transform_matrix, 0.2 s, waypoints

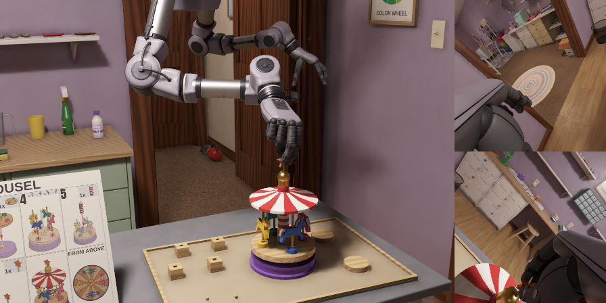R 361 -518 269, -6 -25 -97, 60 -78 17, 2, tips 15 39 124, 21 58 125, 5 55 125, -12 43 56, -28 40 50. L 359 351 311, 7 0 -100, -100 -2 -7, 96, tips 15 12 123, 26 -105 124, 5 -106 125, -16 -106 122, -40 -102 103. Base. Camera 483 -1648 612, -21 94 -28, 98 21 -2
right matrix: 0.795 0.603 -0.059 0.361 0.572 -0.780 -0.255 -0.518 -0.200 0.169 -0.965 0.269; gripper: 0.002; thumb: 0.015 0.039 0.124; index: 0.021 0.058 0.125; middle: 0.005 0.055 0.125; ring: -0.012 0.043 0.056; little: -0.028 0.040 0.050
left matrix: 0.017 -0.997 0.074 0.359 -1.000 -0.017 -0.003 0.351 0.005 -0.074 -0.997 0.311; gripper: 0.096; thumb: 0.015 0.012 0.123; index: 0.026 -0.105 0.124; middle: 0.005 -0.106 0.125; ring: -0.016 -0.106 0.122; little: -0.040 -0.102 0.103
base: 0.000 0.000 0.000

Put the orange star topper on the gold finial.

right matrix: 0.796 0.603 -0.058 0.361 0.572 -0.780 -0.254 -0.518 -0.199 0.169 -0.965 0.265; gripper: 0.000; thumb: 0.016 0.055 0.118; index: 0.020 0.051 0.122; middle: 0.005 0.047 0.121; little: -0.027 0.040 0.051
left matrix: 0.017 -0.997 0.074 0.359 -1.000 -0.017 -0.004 0.351 0.005 -0.074 -0.997 0.311
